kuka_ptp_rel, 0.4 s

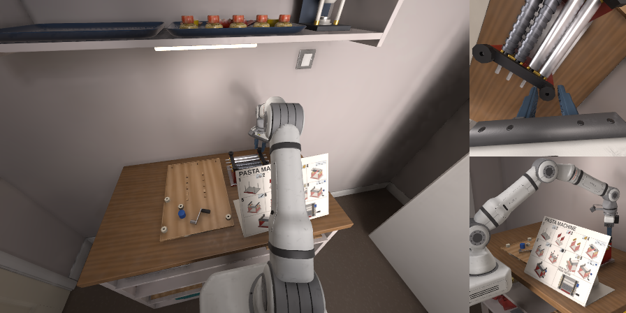R joints 12 50 70 0 61 -142, 716 -141 999, 0 0 -100, 76 65 0, 34. Torso joints 569. Base. Camera 6 135 1608, 73 -14 -67, -18 -98 0

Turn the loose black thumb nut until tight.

PTP_REL {A1 -0.04, A2 -0.03, A3 0.04, A4 -0.07, A5 0.11, A6 10.47}
GRIP(0.0)
